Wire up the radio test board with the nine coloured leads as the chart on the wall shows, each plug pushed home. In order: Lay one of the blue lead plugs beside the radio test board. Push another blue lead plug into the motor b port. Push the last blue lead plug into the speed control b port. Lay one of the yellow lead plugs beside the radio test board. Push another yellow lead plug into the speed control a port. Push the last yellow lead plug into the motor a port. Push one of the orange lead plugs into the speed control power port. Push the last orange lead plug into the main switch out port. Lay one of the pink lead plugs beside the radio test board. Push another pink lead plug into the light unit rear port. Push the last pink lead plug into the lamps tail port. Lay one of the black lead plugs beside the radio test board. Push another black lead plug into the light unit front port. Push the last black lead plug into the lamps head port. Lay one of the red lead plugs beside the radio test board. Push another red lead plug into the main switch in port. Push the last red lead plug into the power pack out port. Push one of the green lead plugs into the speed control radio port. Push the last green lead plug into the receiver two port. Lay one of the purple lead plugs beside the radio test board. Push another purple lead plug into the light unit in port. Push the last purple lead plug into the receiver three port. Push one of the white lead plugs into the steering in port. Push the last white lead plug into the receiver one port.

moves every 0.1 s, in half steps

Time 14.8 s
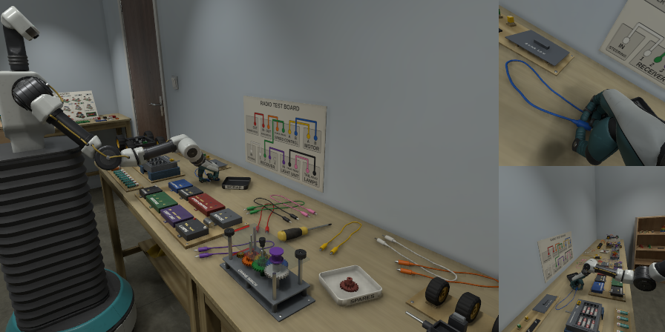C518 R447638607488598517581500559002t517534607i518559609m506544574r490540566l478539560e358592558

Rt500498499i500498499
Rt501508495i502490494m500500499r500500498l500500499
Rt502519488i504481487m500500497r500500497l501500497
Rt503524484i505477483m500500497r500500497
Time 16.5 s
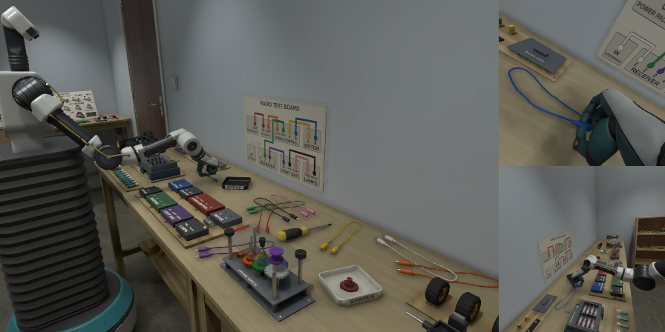C518 R447632607487598516581501559000t517535606i519556608m506545562r490542556l478542551e359591558

R496464500505502497500
R496430500511504495500
R496394497516504492500
R496376497518504491500
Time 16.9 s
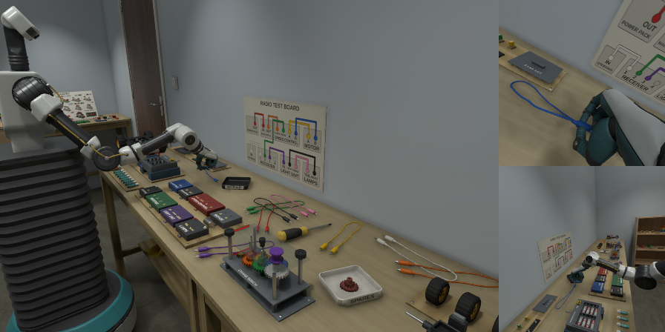C518 R447620607491597523582494557000t517535606i519556608m506545562r490543556l478542551e359592553

R496364497520504491500t502514493i503487492
R496362497521502492500t502516491i503484490
R496360497519502493500t502519489i504482488
R497360499519500493500t502518489r500501499
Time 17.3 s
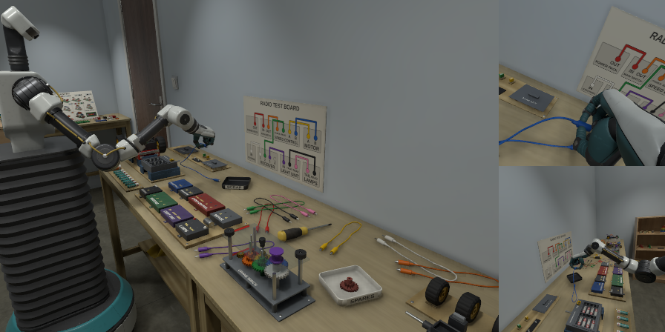C518 R447597606496594534582483554000t517535606i519556608m506545562r490543556l478542551e363588545

R497358499518500491500t502514493i503487492m500501500
R496360497516498492500t502512494i502488493
R495358498514498491500
R496356500514496491500
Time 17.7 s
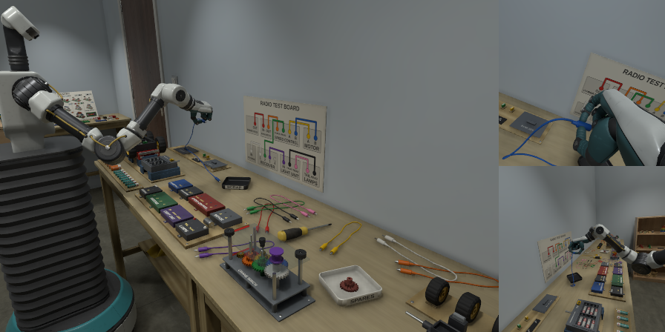C518 R447569606501589545581473552000t517535606i520556608m506545562r490543555l478542550e370579542

R496358502512496492500
R497360499511496495500
R497358499509498496500
R497364499508498494500
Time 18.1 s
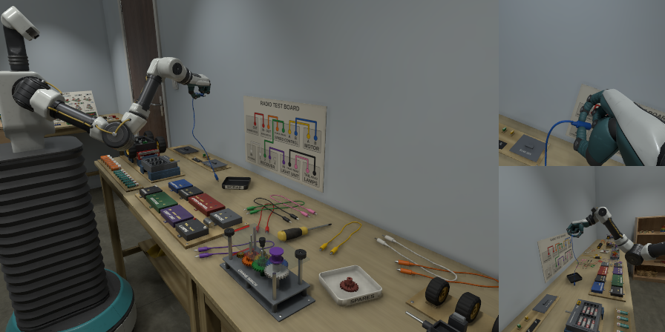C518 R447537606504585553578464551000t516535606i522556608m506546562r490543555l478542550e379566546

R498400496505502496500
R504436485504506498500
R516460455506520504500t503513493
R529464422511534504500
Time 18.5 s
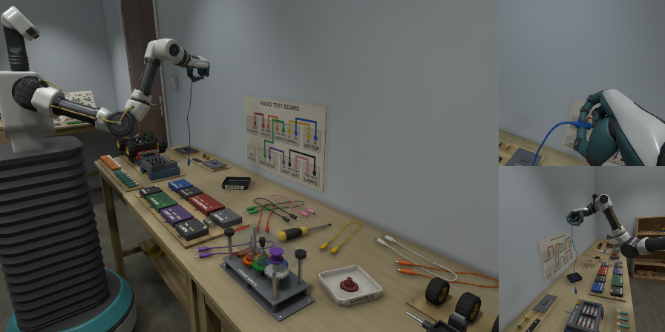C518 R449523603508583555580462546000t516535606i522556608m506546562r490543555l478542550e382558548

R538468395515548504500
R543474382516554501500
R546482378515556499500
R548486377513554498500
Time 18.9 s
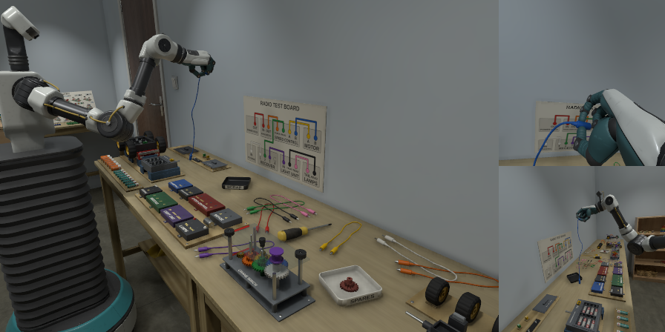C518 R459518580527577558591460511000t516535606i522556608m506546562r490543555l478542550e380556532

R547492380511552495500t504514492i500487492
R548492377509552491500
R548494377506550490500
R549494379504548489500i503488493
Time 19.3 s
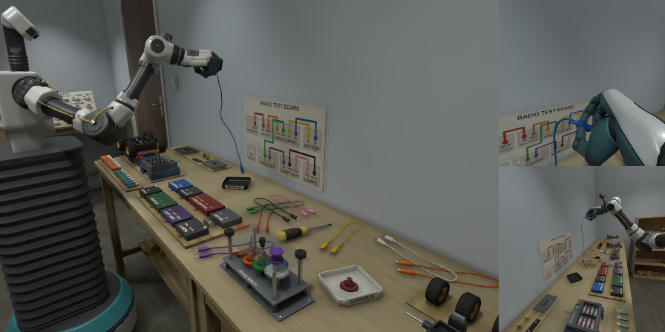C518 R470517555549572549587457476000t518535606i519556608m506546562r490543555l478542550e376555518

R549498381502546486500t503517490i503485491
R549498381499544483500t503519488i504483489
R549498381496540482500t503522486i504481487
R549498381494538483500t503523485i505479485
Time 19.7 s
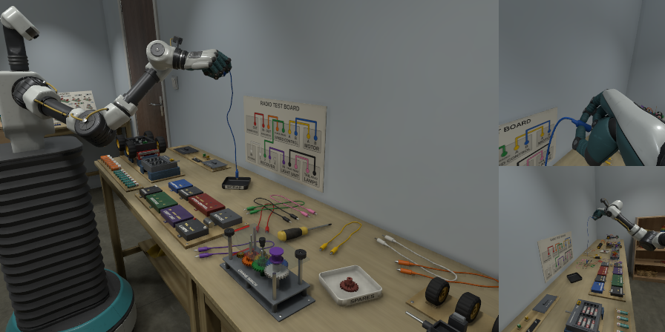C518 R482516530569565532571448452000t518536606i519556608m506546562r490543555l478542550e373553512

R549500381491534482500t504525483i506477483
R550500383490532483500
R548498388488528484500
R545498399489522485500t503525482
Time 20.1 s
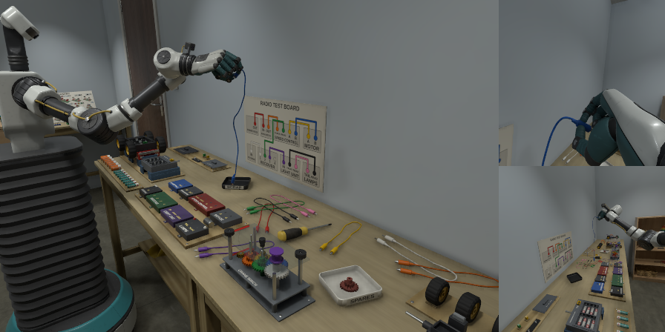C518 R493516505580558512553438442000t519536606i519556608m506546562r490543555l478542550e376552515

R535498417488516488500
R525500437491512491500
R511498468493508495500
R502496490
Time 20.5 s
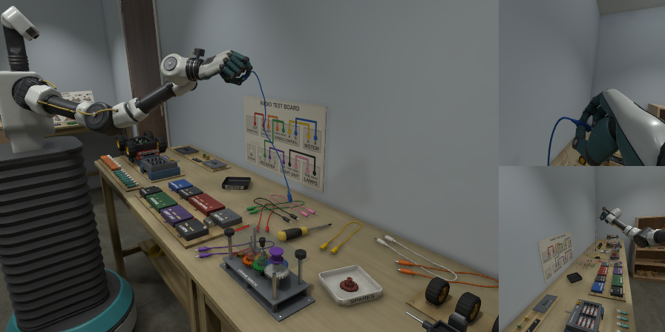C518 R500517491584554501544431442000t519536606i519556608m506546562r490543555l478542550e379547520

Rt503523484i505478484
Rt502519487i504482487
Rt501515491i503485491m500500499r500501499l500501499
Rt501512493i503488493
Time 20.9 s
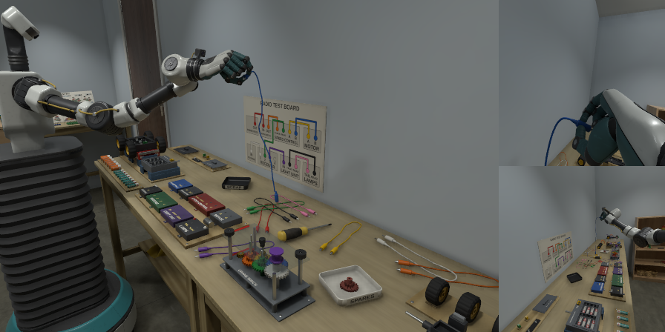C518 R500517491584554500544431442000t518536606i519556608m506546562r490544555l478542550e379547521

Ri502488493
R492496502m500500501r500499500l501499501
hold
hold
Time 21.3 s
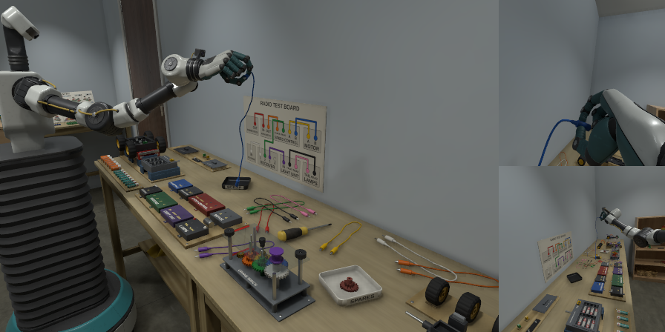C518 R499517491584553500544431442000t518535606i521556609m506546562r490543555l478542550e379548520

hold
hold
hold
hold
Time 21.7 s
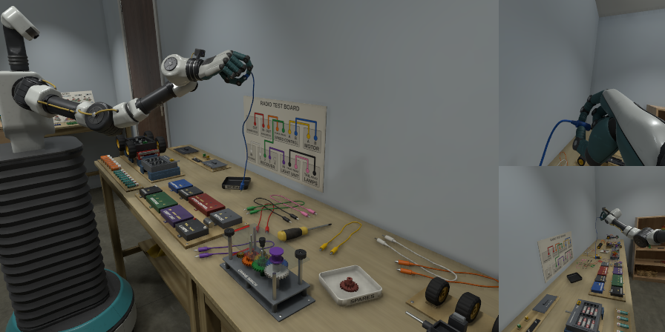C518 R499517491584554500544431442000t518535606i521556609m506546562r490543555l478542550e379548520

hold
B500498500
B499495501
B499492502
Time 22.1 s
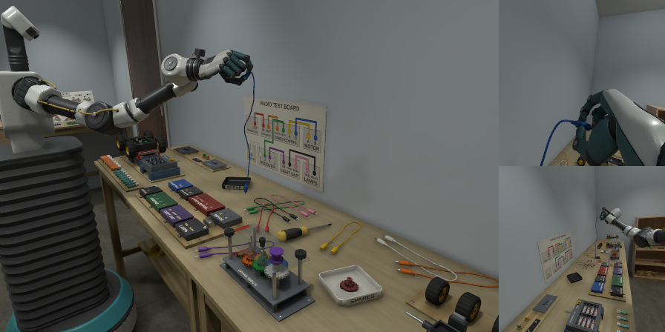C518 R500516491585553500544431443000t518535606i521556609m506546562r490543555l478542550e380548519

B498490503
B498487503
B497484504
B497482504
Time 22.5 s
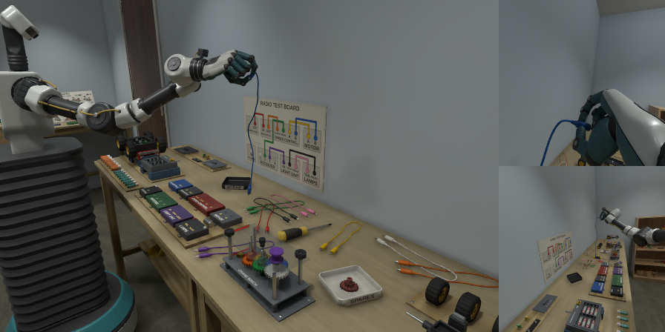C518 R503517488584554501544431443000t518535606i521556609m506546562r490543555l478542550e383548516

B497479505
B497476505
R496496502 B496474506
B495472507
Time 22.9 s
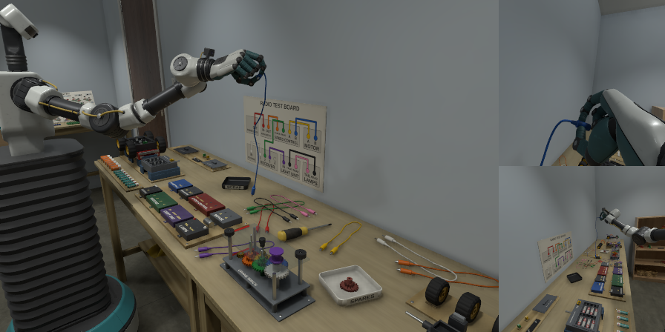C518 R509517482584554502545431443000t518535606i521556609m506546562r490543555l478542550e388548509

B495469508
B495466508
B495465508
B494463508
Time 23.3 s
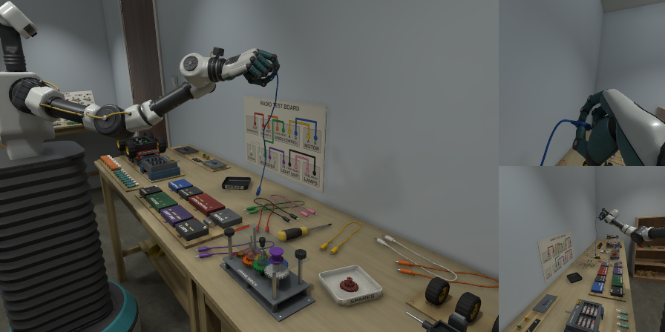C518 R518517475584554504547431445000t518535606i521556609m506546562r490543555l478542550e397548499

B494462509
B494459510
B494458510
Rt503513493i500488492 B493456510
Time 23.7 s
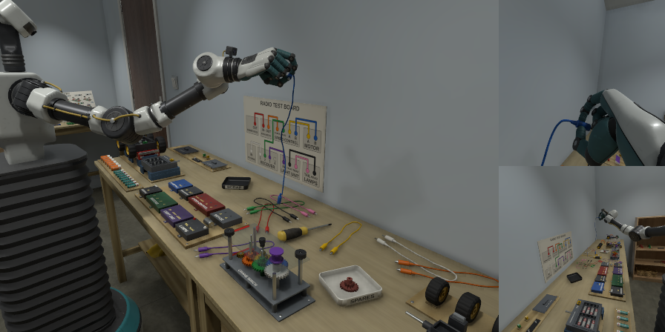C518 R529517468584553506548431446000t518535606i521556609m506546562r490543555l478542550e407548487

B493455511
B493454511
B493453511
B492452511
